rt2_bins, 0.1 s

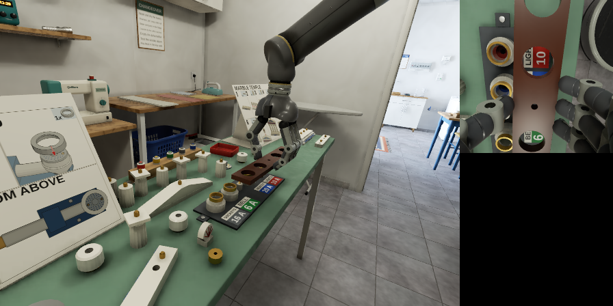R 568 314 105, 0 0 -100, -97 -25 0, 49, tips 0 -39 176, 30 34 178, 0 34 178, -30 33 178. Base. Camera 189 841 340, 68 -65 -34, -67 -74 7

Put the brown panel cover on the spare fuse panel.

0 124 138 128 128 128 130 197 128 128 128 128 128 128 128 128 128 128 128 128 128 128 128
